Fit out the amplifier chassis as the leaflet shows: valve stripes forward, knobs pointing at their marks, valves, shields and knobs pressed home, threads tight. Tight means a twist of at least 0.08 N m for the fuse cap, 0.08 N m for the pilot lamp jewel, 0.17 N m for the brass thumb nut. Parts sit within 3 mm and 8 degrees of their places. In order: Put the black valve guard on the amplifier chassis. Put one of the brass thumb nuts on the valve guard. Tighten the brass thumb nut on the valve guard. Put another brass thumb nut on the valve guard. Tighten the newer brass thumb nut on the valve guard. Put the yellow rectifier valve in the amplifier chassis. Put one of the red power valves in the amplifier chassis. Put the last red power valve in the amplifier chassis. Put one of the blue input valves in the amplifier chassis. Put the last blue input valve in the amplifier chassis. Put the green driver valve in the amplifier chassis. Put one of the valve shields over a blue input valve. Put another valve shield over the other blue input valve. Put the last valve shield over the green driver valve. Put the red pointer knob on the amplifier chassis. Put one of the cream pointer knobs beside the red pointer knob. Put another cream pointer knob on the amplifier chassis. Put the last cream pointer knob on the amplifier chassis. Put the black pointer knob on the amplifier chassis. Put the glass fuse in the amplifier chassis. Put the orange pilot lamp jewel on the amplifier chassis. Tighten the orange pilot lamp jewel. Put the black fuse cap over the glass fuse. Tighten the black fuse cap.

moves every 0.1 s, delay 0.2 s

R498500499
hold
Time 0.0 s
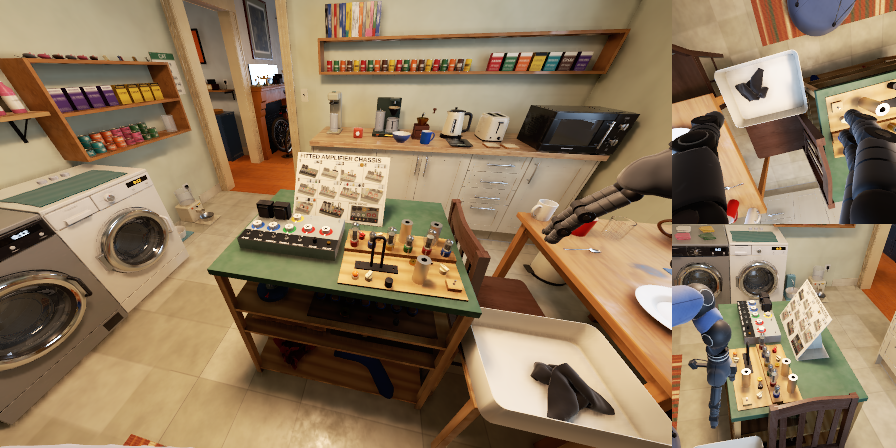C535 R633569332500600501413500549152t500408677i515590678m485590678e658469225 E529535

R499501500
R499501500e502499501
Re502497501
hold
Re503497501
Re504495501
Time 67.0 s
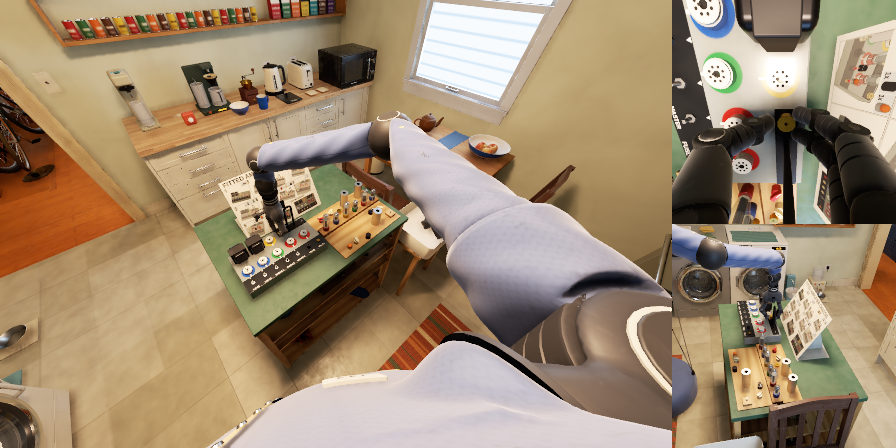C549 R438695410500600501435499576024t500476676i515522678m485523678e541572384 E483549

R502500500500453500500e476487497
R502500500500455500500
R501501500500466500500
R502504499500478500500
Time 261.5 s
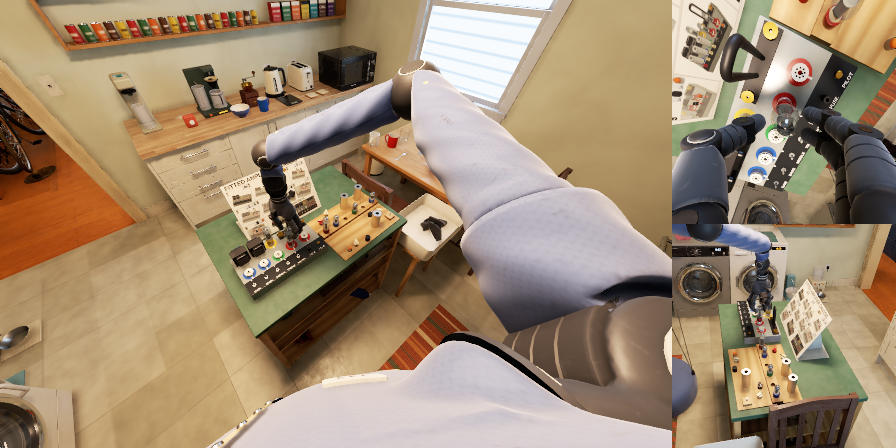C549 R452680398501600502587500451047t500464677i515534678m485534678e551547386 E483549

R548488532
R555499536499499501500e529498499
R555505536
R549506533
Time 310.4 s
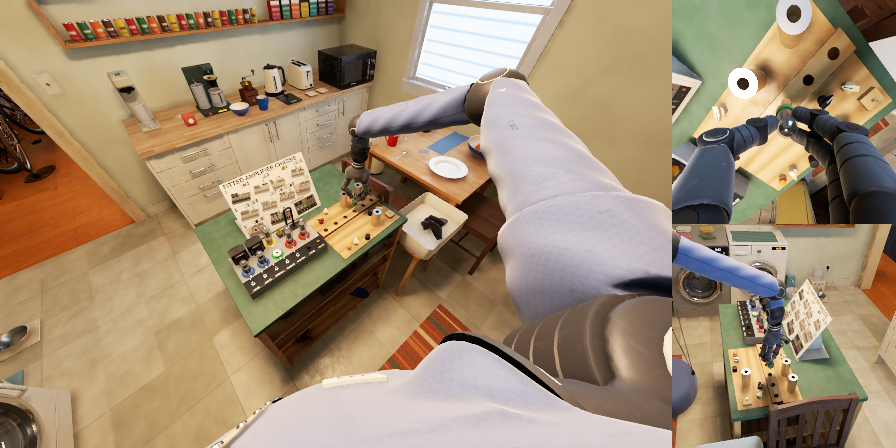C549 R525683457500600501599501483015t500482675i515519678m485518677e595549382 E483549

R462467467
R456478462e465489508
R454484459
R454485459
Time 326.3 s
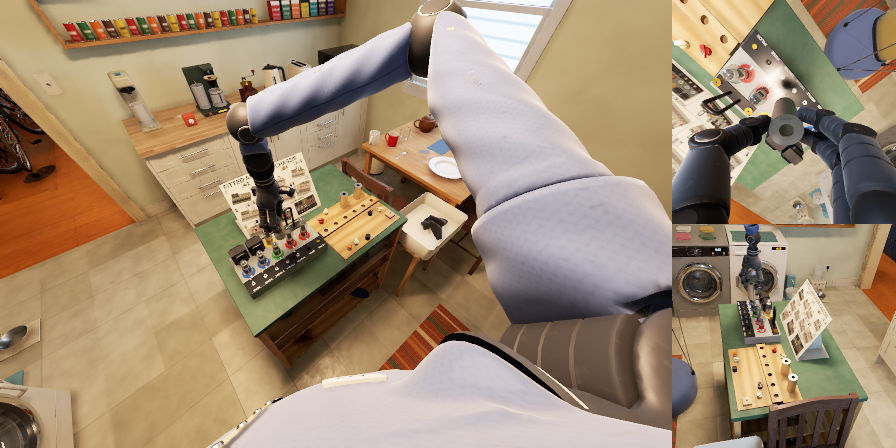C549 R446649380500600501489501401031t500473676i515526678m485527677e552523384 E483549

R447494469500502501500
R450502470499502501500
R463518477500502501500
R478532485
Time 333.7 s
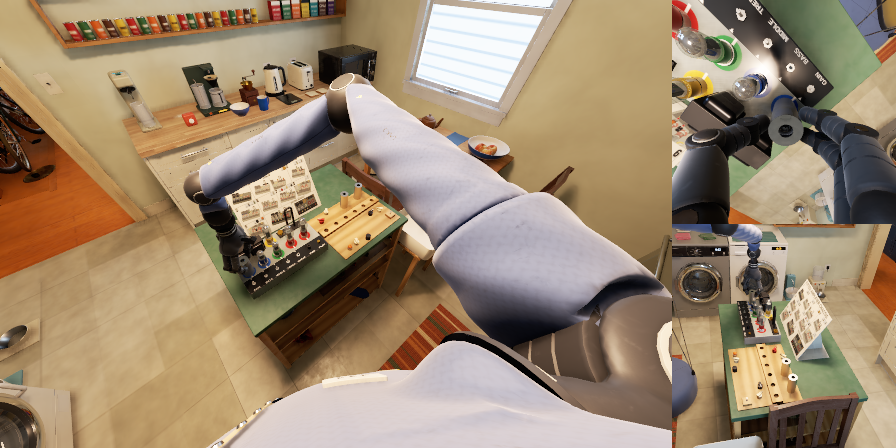C549 R414685363500600499484499401038t500470676i515529678m485531677e514551379 E483549

Ri500502500
hold
R502497499t500500501
R502490499
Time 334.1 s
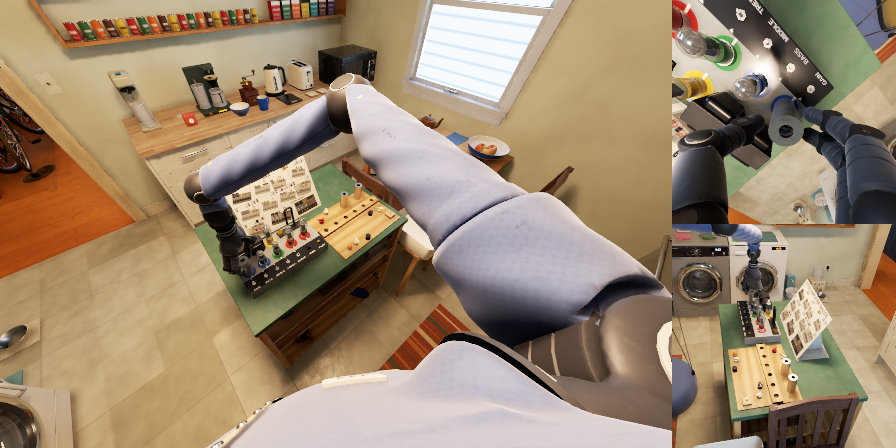C549 R414685363500600499484499401050t500463676i515535678m485536678e514551379 E483549

R502478500
R502465500
R507455506
R517452516e510472501
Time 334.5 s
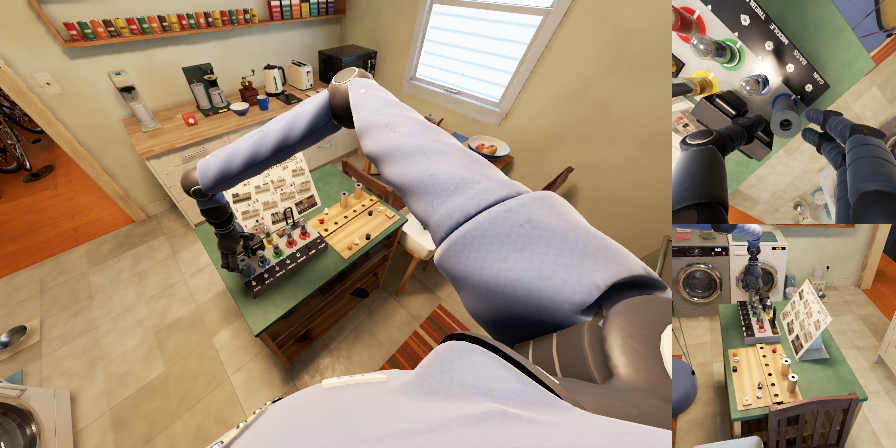C549 R414679363499600500484499401050t500463677i515536678m485536678e515548380 E483549

R529461530e522474504
R538479540e528487506
R545494546e529496506
R546500548
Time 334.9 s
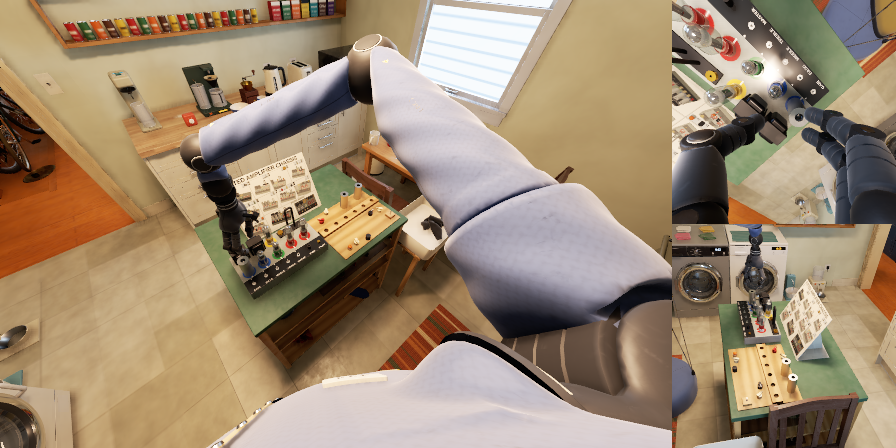C549 R422661372499600500484500401050t500463677i515536678m485536678e524535382 E483549

R545502548500499499500
R545502547
R545501547e523502503
R546501547e521502502
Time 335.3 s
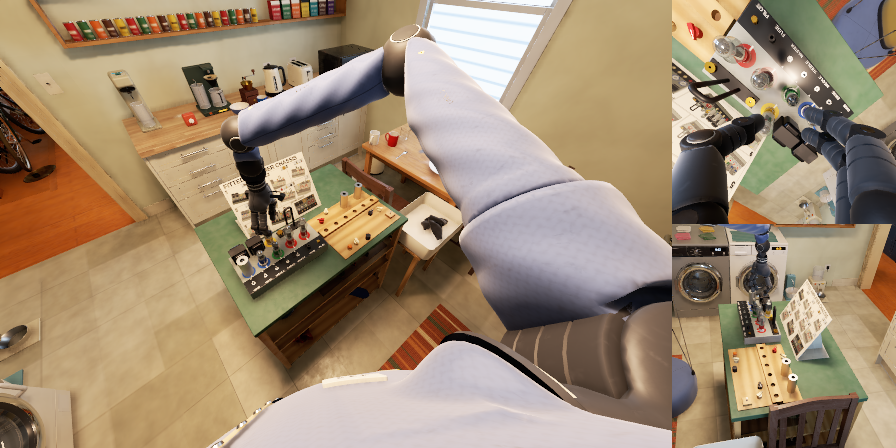C549 R440661392500600499485499401050t500463677i515536678m485536678e542532384 E483549

R545501547e517501501
R546502547501499500500e514504501
R545501548e511505501
R546502547e508504500
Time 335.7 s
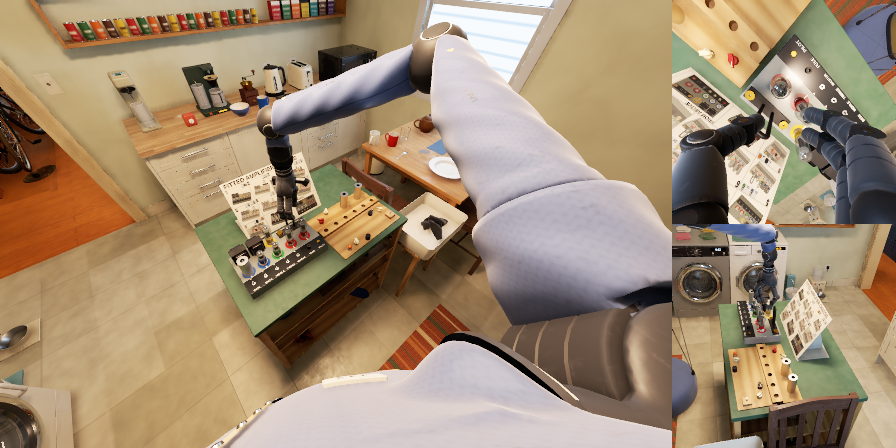C549 R459661412500600499485499401050t500463677i515536678m485536678e557532385 E483549

R546502547
R545501547
R544500547501499500500
R545502547
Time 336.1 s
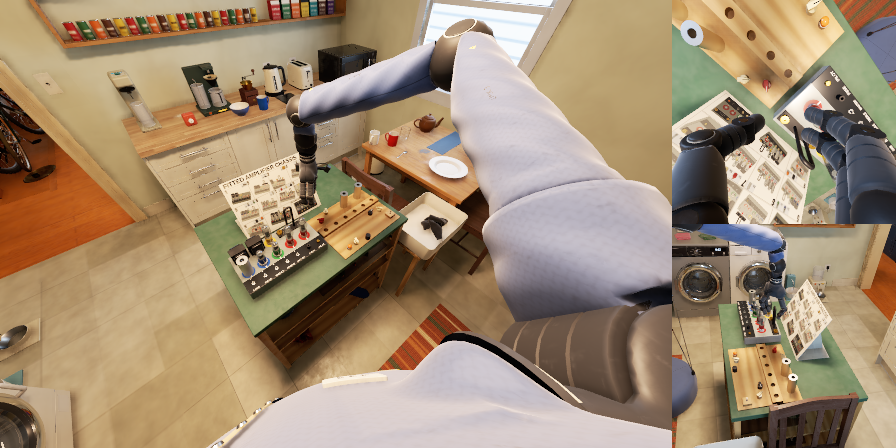C549 R477661432500600499486499401050t500463677i515536678m485536678e569530385 E483549

R546502547e488510503
R546502547e485509503
R544505546
R542511544e478530506
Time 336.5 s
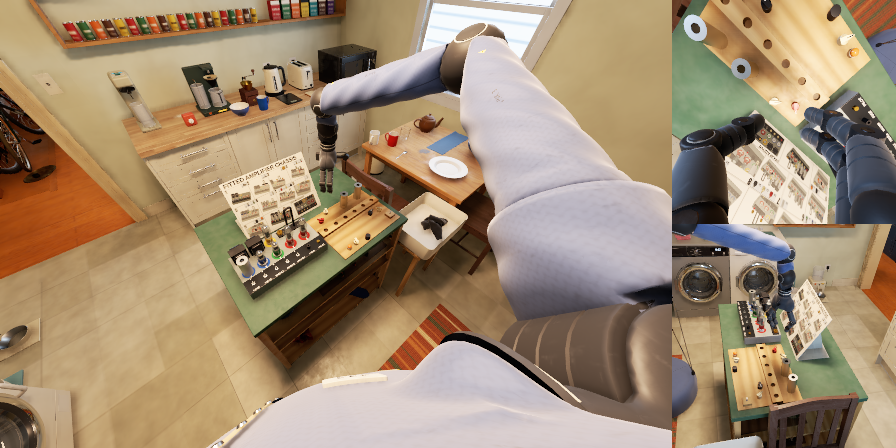C549 R495662453500600499487499401050t500463677i515536678m485536678e575532384 E483549

R535522535501499499500e475540507
R524534522e472541507
R513539510e467538505
R505535502e469534505
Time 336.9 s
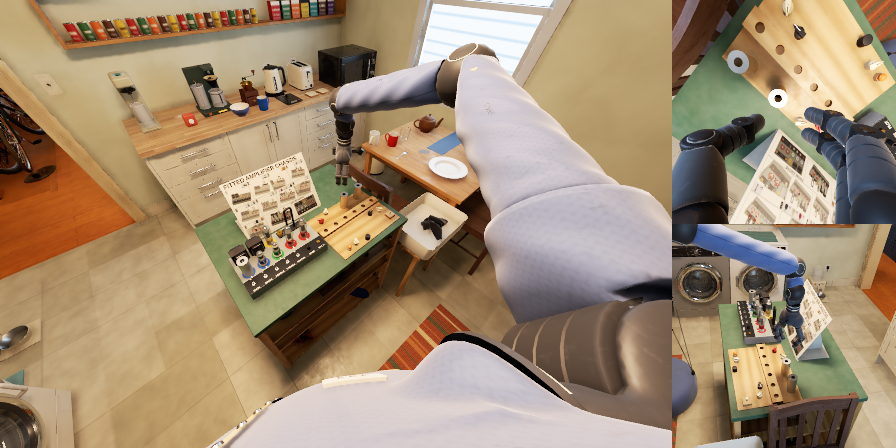C549 R510667469500600499487499401050t500463677i515536678m485536678e575539385 E483549

R502525499e471526504
R502518497
R502509498
hold
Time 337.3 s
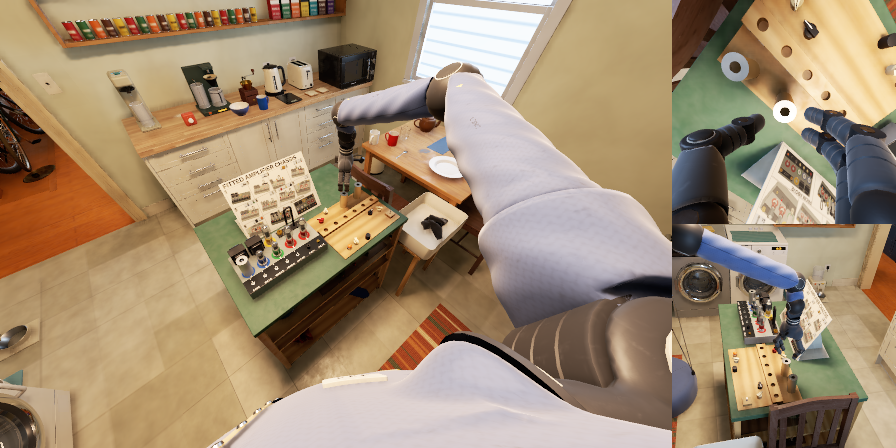C549 R513680472501600500488500401050t500463677i515536678m485536678e572547386 E483549

hold
hold
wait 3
R502505498
R502509498
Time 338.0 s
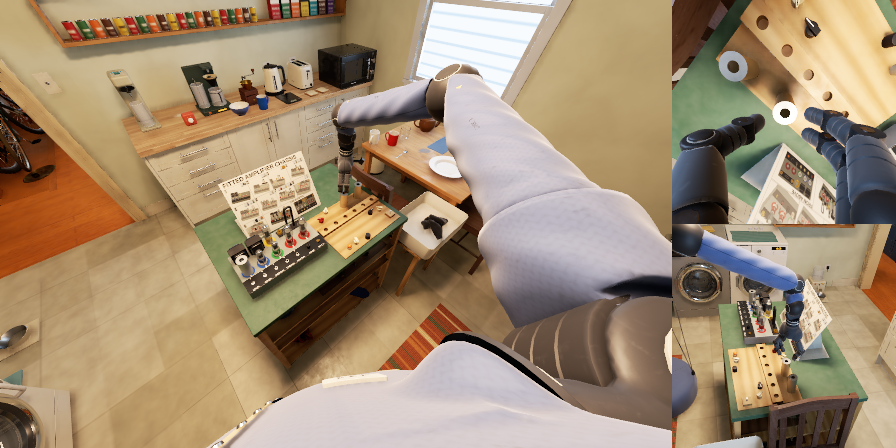C549 R513681472501600500488500401050t500463677i515536678m485536678e572548386 E483549

R501517498
R501522499501500501500
R502524498
R503522498
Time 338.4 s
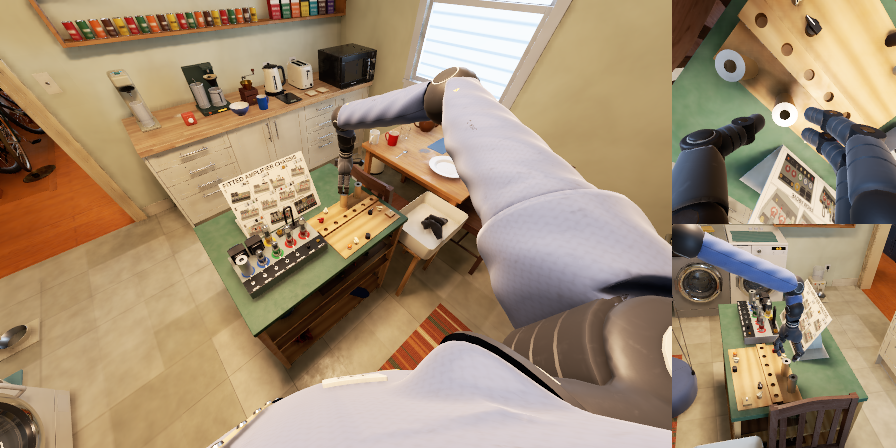C549 R512684472501600500488500401050t500463677i515536678m485536678e571550386 E483549

R502519498500500500500
R502515499
R502510499
R503507498
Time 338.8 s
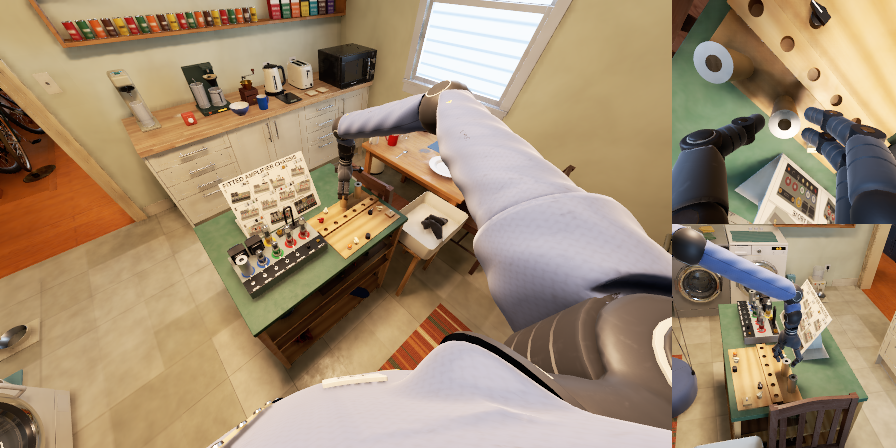C549 R512693472500600500488500401050t500463677i515536678m485536678e570557386 E483549

hold
hold
R502501498
hold
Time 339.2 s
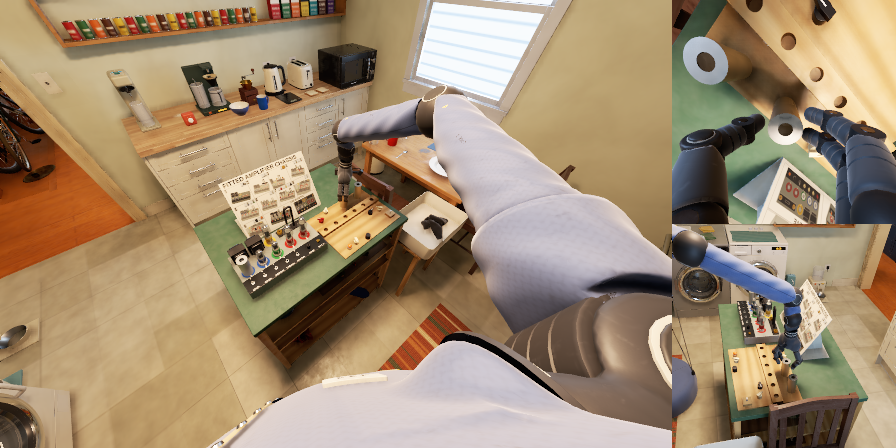C549 R512696472500600500488500401050t500463677i515536678m485536678e569559386 E483549

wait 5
Rt500506500i500495500m500495500
hold
Rt500506500m500495500
Rt500506500i500495500m500495500
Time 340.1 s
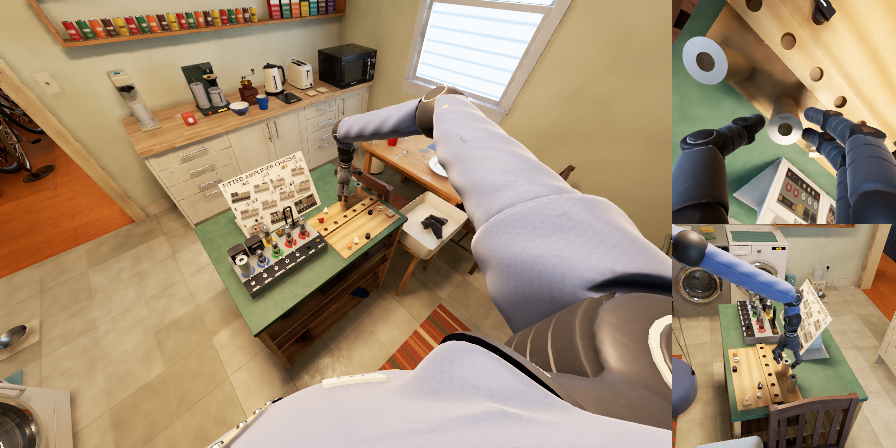C549 R512696472500600500488500401048t500464677i515535678m485535678e569559386 E483549

Rt500506500m500495500
Rt500502500i500495500m500495500
Rt500506498i500496499m500496499
Rt500519493i500487496m500487496
